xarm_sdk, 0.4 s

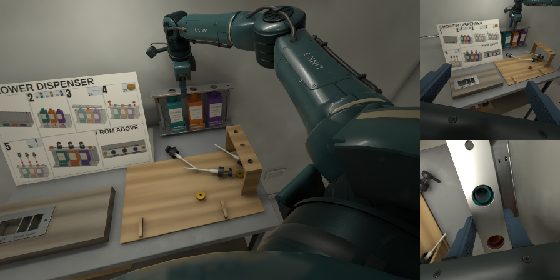R 631 -381 181, 12 -5 -99, 88 -46 13, 42. L 262 330 405, 62 -72 -32, -79 -59 -18, 110. Base. Head -40 44. Camera 93 -53 535, 55 -46 -69, -64 -77 0
right.set_servo_cartesian([631.1, -381.1, 181.3, 172.5, -0.6, 62.3])
right.set_gripper_position(322)
left.set_servo_cartesian([261.9, 330.3, 405.1, -151.1, -68.5, -80.2])
left.set_gripper_position(850)
base.move(0.0, 0.0, 0.0)
head.move(-40.1, 43.9)

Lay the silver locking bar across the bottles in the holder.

right.set_servo_cartesian([630.4, -381.4, 178.7, 172.5, -0.1, 62.3])
right.set_gripper_position(245)
left.set_servo_cartesian([261.6, 330.5, 405.1, -151.0, -68.6, -80.2])
